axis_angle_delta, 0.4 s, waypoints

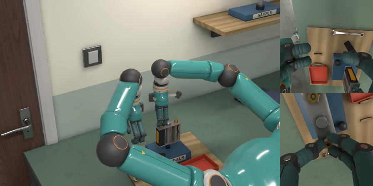R 494 35 1060, -1 1 -100, -88 47 2, 2, tips 0 -10 145, 12 9 147, -12 10 147. L 432 231 1110, 0 0 -100, 97 -26 0, 45, tips 0 32 129, 12 -30 131, -12 -30 131. Base. Camera -500 986 1962, 67 -57 -49, -65 -76 -1

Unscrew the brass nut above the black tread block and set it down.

right position: -0.1 0.3 0.2; rotation: 0.01 -0.01 1.00 51.6; gripper: 0.0; thumb: 0.0 0.8 -0.4; index: 0.0 -0.9 -0.4; middle: 0.0 -0.7 -0.4
left position: 0.0 0.0 0.0; gripper: 4.5; thumb: 0.0 0.0 0.0; index: 0.0 -0.1 0.0; middle: 0.0 -0.1 0.0
base: 0.0 0.0 0.0
